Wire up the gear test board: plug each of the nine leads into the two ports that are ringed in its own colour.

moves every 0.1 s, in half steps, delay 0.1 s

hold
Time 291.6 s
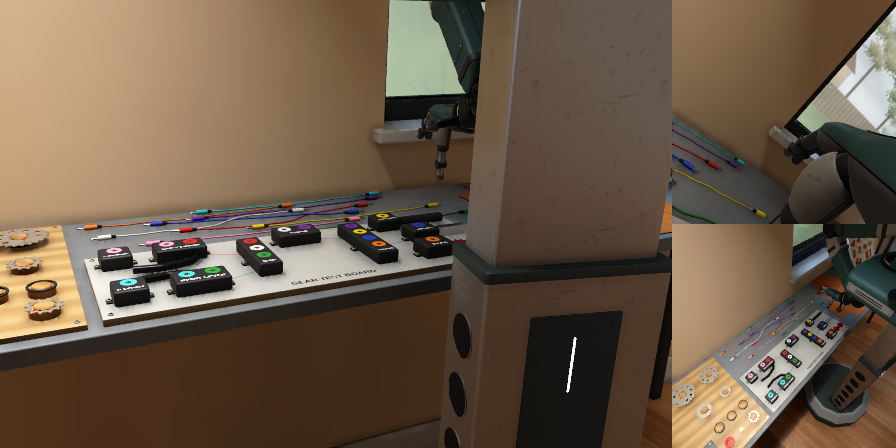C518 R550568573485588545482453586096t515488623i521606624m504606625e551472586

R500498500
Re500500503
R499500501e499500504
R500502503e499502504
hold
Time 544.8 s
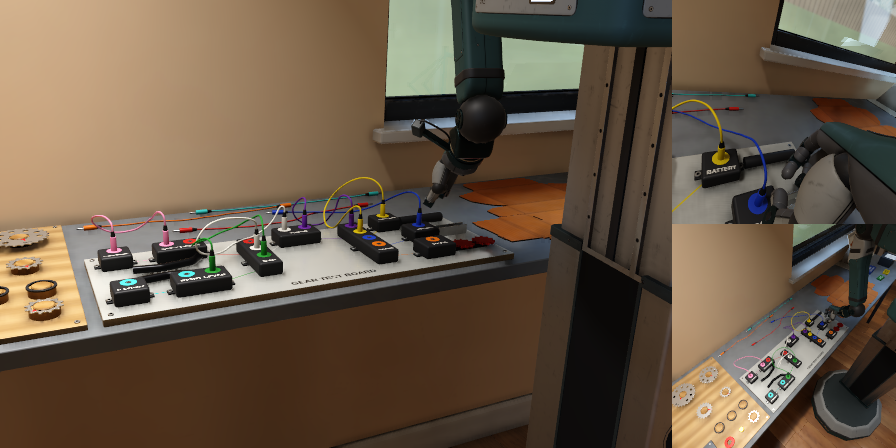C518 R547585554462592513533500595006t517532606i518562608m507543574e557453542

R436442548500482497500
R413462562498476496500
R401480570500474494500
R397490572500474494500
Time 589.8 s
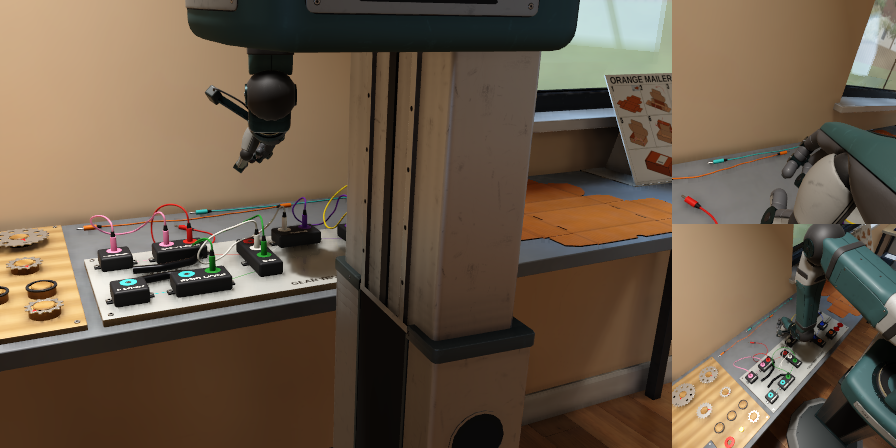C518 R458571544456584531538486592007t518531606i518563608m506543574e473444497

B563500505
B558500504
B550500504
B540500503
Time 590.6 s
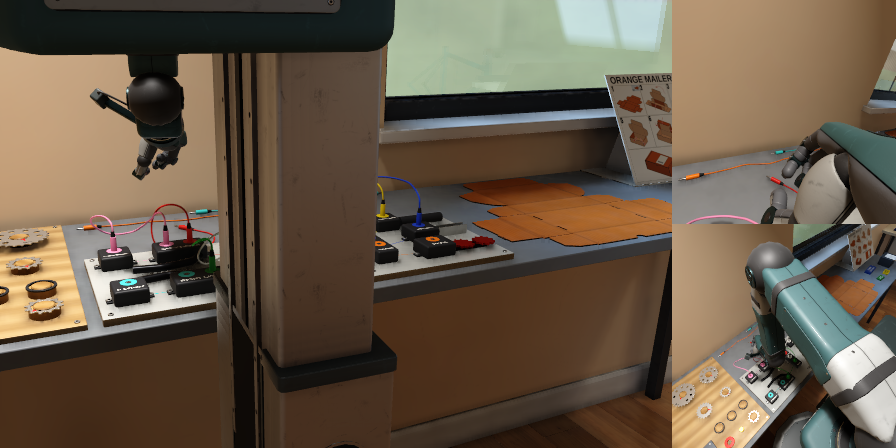C518 R425571531456584530536486592007t518531606i518563608m506543574e442444485

hold
hold
R500500503
R513504522497504500500
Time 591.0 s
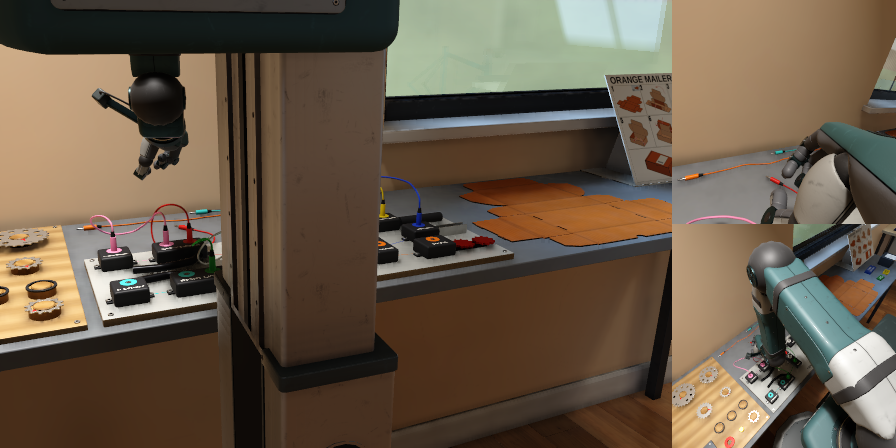C518 R426571531455584530536486592007t518531606i518563608m506543574e442444485

R524508545492506501500
R532512566487510499500
R539516580487512499500
R545530588487512499500
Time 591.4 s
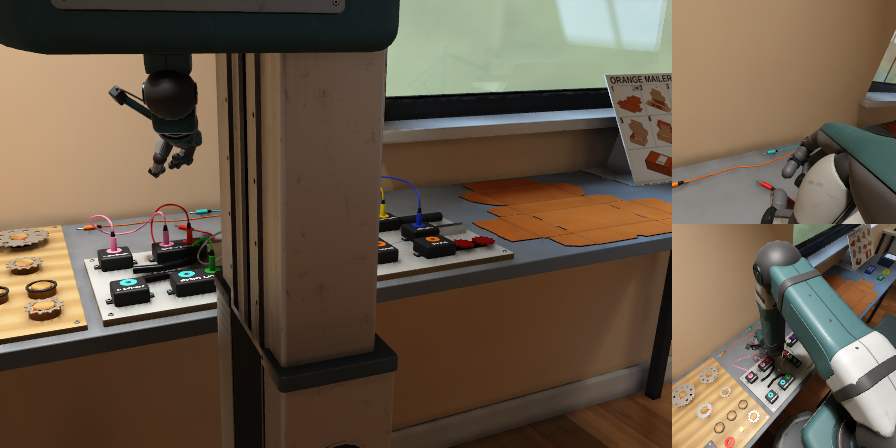C518 R432574544457586527542493590007t518531606i518563608m506543574e447446486

R545546588487512499500
R537568570489508501500
R527586548493506499500
R519586527
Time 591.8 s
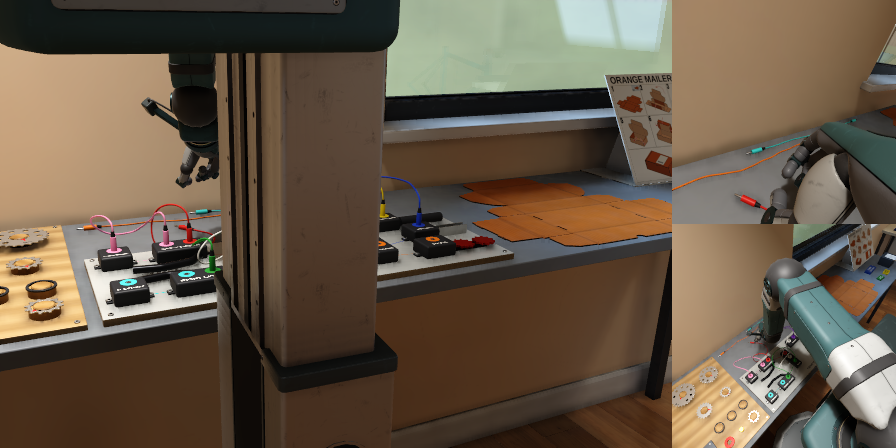C518 R438587559459588522548500588007t518531606i518563608m506543574e451460488

R514578515500502500500
R509564508
R507552504
R504528501
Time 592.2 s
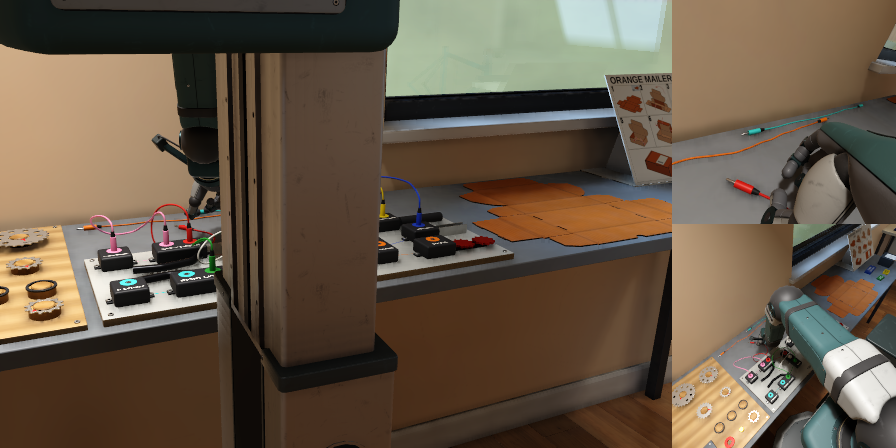C518 R440601561459588522549500587007t518531606i518563608m506543574e452476487

R503510500
hold
hold
R479504511500496500500
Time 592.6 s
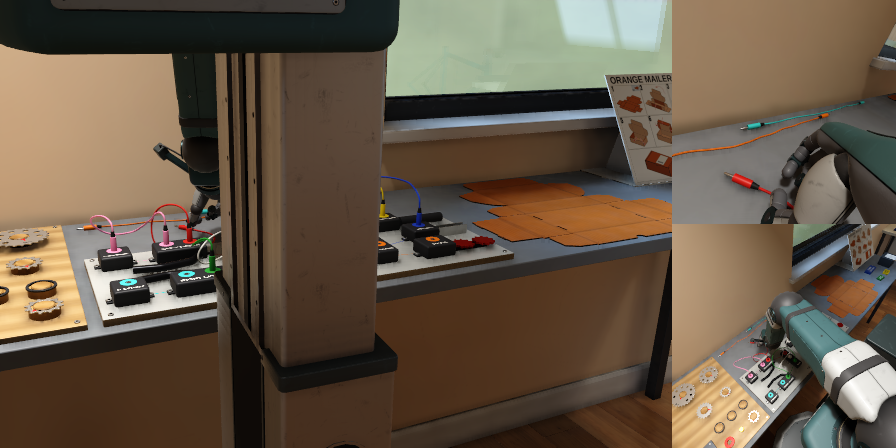C518 R440602561459588523549500587007t518531606i518563608m506543574e452477487

R460510524500494500500
R455518527500492500500
R462524519500494500500
R477526511
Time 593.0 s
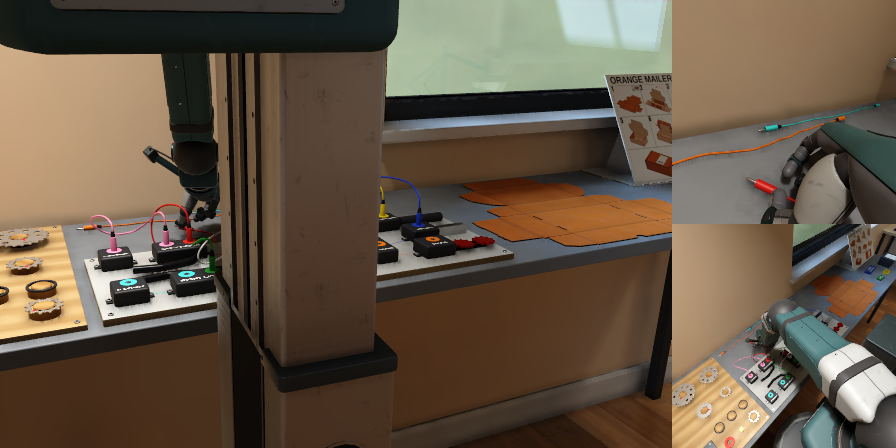C518 R433605565458589521545500589007t518531606i518563608m506543574e449482486

R492522503t500505500i501495500
R500514500
Ri500495500
Ri500495500
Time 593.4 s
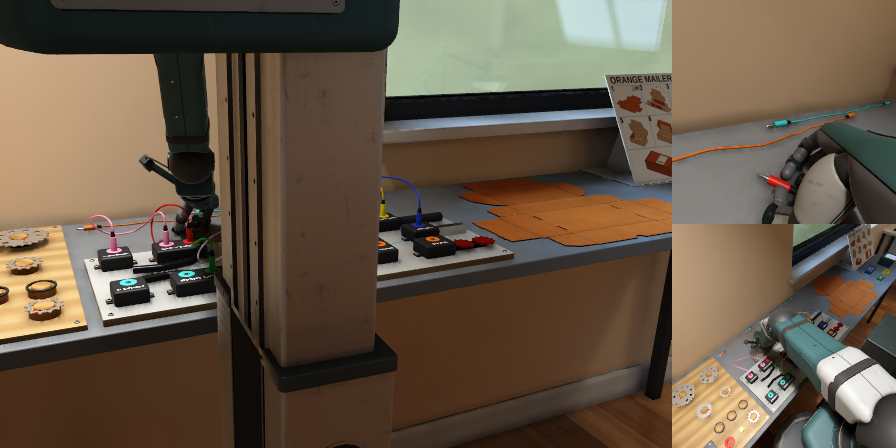C518 R431609566458588521544500590001t518535606i519559608m506543574e448488484

R499504499i500495500
R499504499500500500500t499500500i500498500
Rt500502498i501497498m500500499
Rt501507495i502493495m500500497
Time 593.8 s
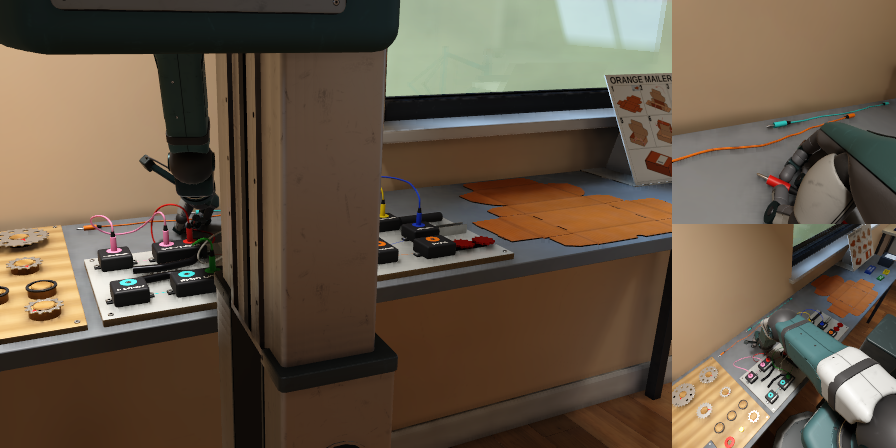C518 R431609567458588521544500590000t518535606i519556607m506543574e448488484

R500502497t501511493i502489493
R500496497t501510494m500500497
R500488500t500510496i500490495m500500497
R499480501t500506498i498493497m500500497
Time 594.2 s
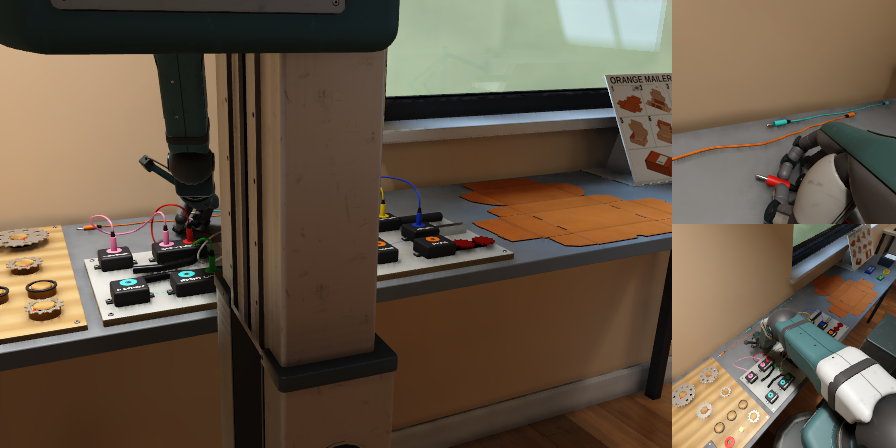C518 R431608566458588521544500590000t518536605i521555607m506543571e448487484

R500476500t501505498i499495498m500500497
R499462499m500500497
R497444495m500500497
R494424489m500500497
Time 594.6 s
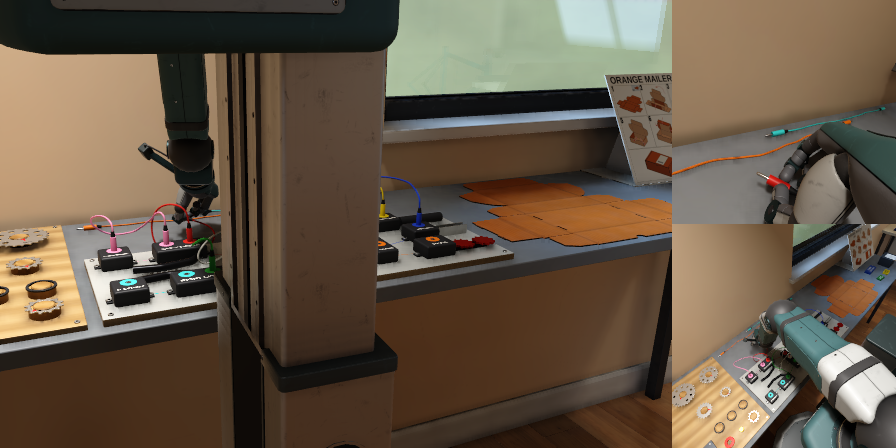C518 R431600566458588521544500590000t518536606i519555608m506543567e448478486

R489410482501498501500i500495497m500500497
R483396474t501507497i501493496
R479392463501498501500t501508496i502492495m500501498
R468402442502496504500t501510495i502491494
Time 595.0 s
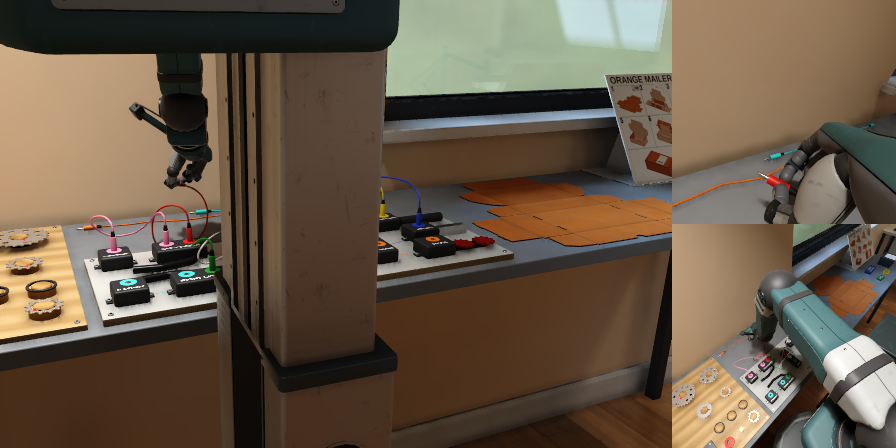C518 R428579561457587522543499590000t518536606i519555608m506544564e446454487

R456424423503494505500t501511494i502490493m500501499
R445454406505492507500t501512494i501488493
R440480396505490507500
R437494391505488507500t502513494
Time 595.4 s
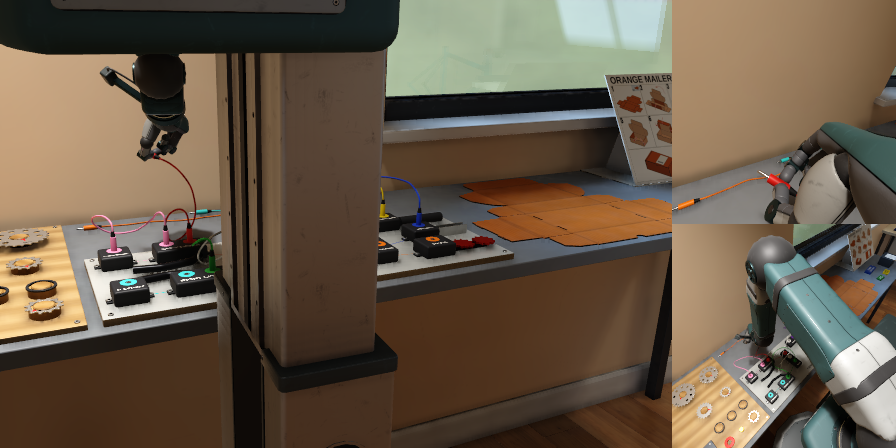C518 R419568542452585522539498592000t518536606i519555608m506545563e440440483

R435500389503488508500i503488492
R436502388503486508500
R437502391503486508500
R438502395503484508500
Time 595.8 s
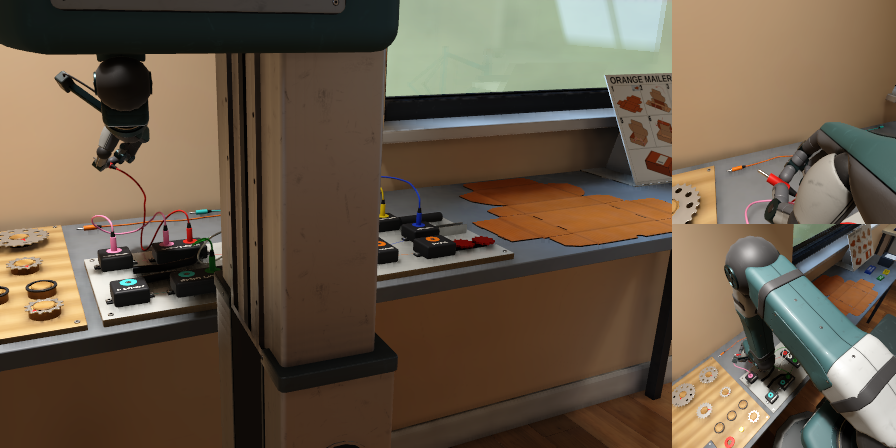C518 R407568519446582520530496595000t519537606i519555608m506545563e429440480

R443502402503484508500
R449504412503484508500
R456508426502486507500
R464514441500488506500
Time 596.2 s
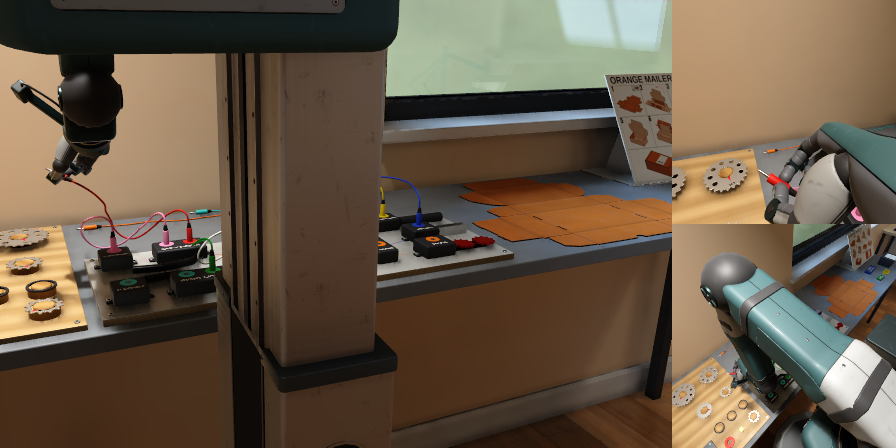C518 R396568501440578516520495598000t519537606i519555608m506545563e419444477

R473516458500490503500t501510494i503489493
R486512474t500506496i501492495
Rt500505497i501494496
Rt500505498
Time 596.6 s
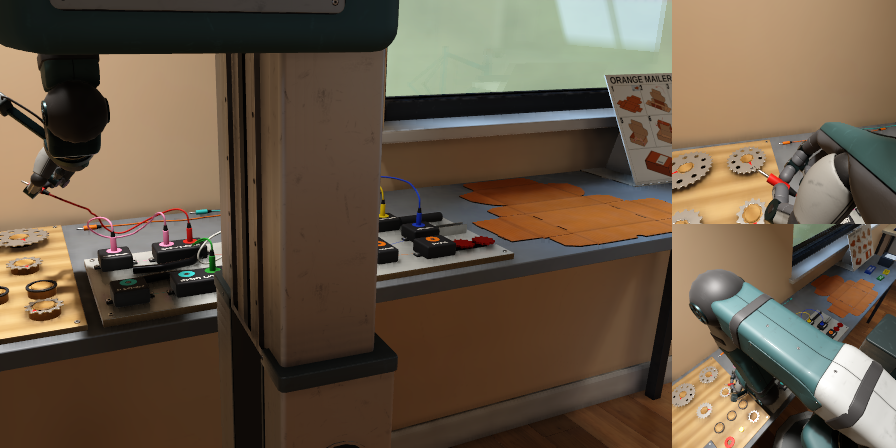C518 R393571495438577513515495599000t518536606i519555608m506545563e415447475

hold
hold
hold
hold
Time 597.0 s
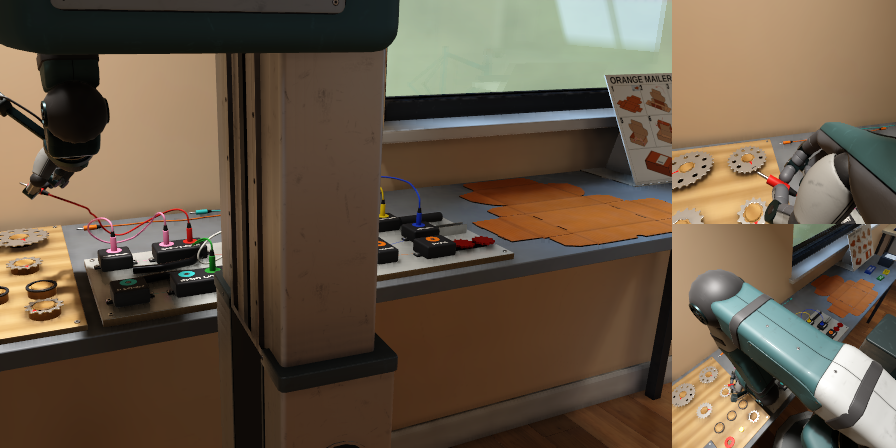C518 R393571495438577513515496599000t518536606i519555608m506545563e414447475

B498500501
B491500502
R501500501 B482500503
B472500504
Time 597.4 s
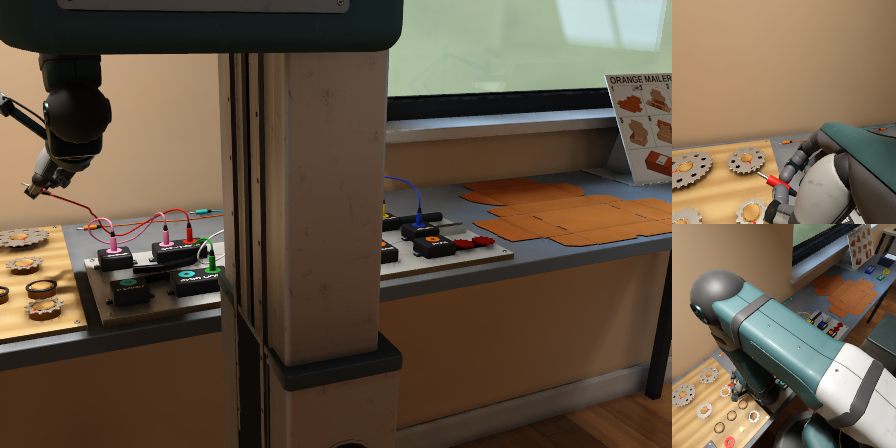C518 R395571496438578513515495599000t518536606i519555608m506545563e418447476

B463500505
B454500506
B447500507
B441500508
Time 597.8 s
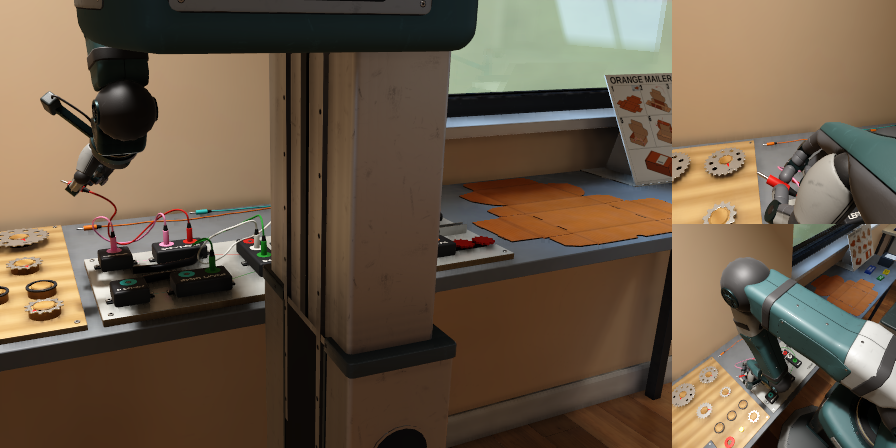C518 R409571501438578512514495599000t518536606i519555608m506545563e428447481

B436499509
B432499510
B429499509
B428499508
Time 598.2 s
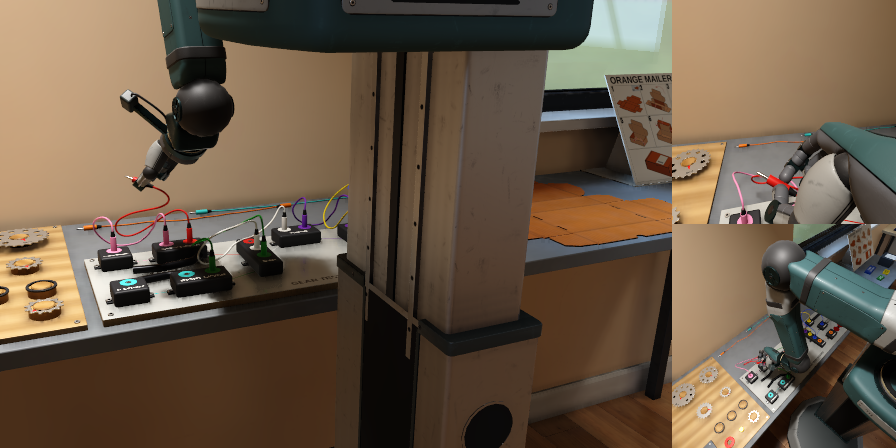C518 R434571511438577510510496599000t518536606i519555608m506545563e457447493

B428499509
B430499508
B433500508
B438500508
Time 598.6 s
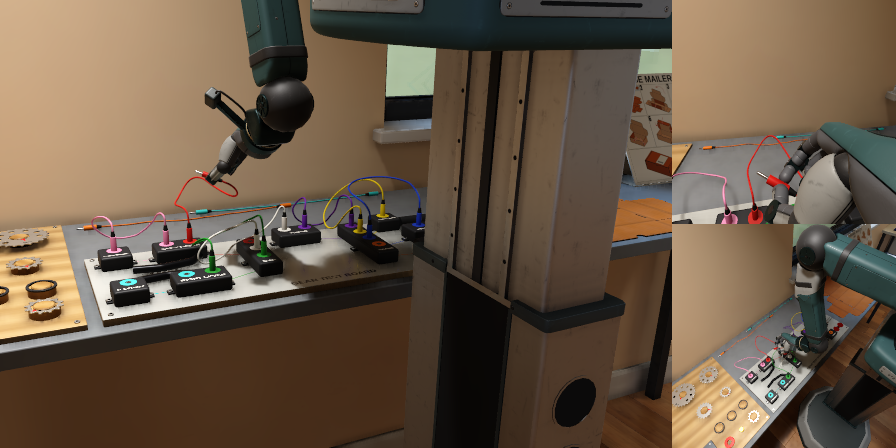C518 R459571522437577508508496600000t518536606i519555608m506545563e482447504

B443500508
B450500508
B458500506
B467500505
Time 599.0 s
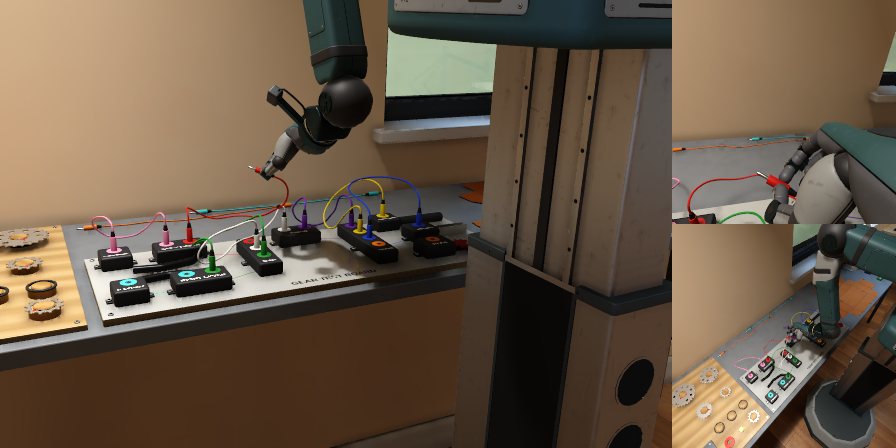C518 R477571530437577507506496600000t518536606i519555608m506545563e500447513

B476500504
B486500502
hold
hold
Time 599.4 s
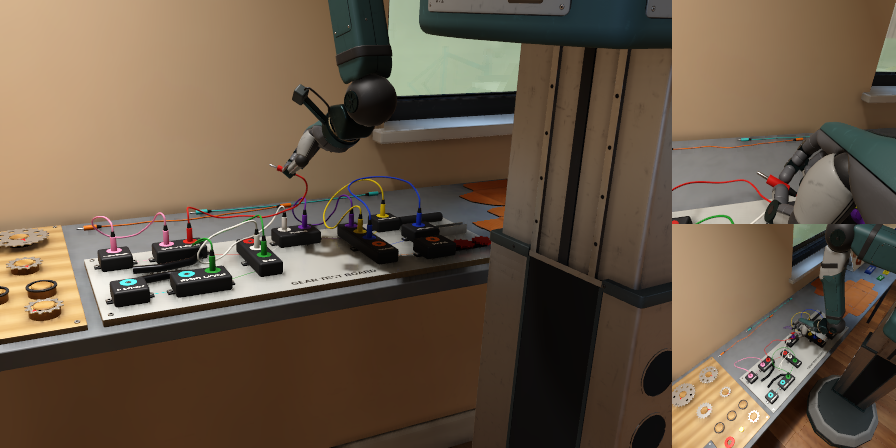C518 R482571533437577507505496600000t518536606i519555608m506545563e506447515

hold
hold
hold
hold
